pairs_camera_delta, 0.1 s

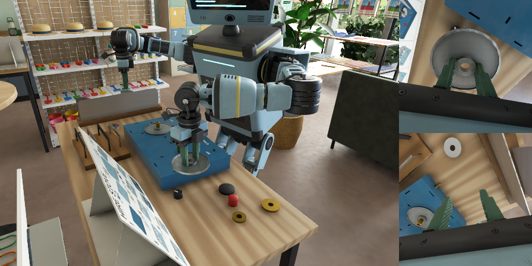R -353 -236 1323, -1 89 45, -20 -44 87, 50. L -28 83 861, 1 89 45, 71 -32 62, 34. Base. Camera 614, 0 -89 -46

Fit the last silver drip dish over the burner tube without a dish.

R: position x=+0 y=+0 z=+0 | L: position x=-14 y=-23 z=+42 rotation rx=+0.3 ry=+0.0 rz=+0.1 grip=-34 | base forward=+0 left=+0 turn_left=+0.0
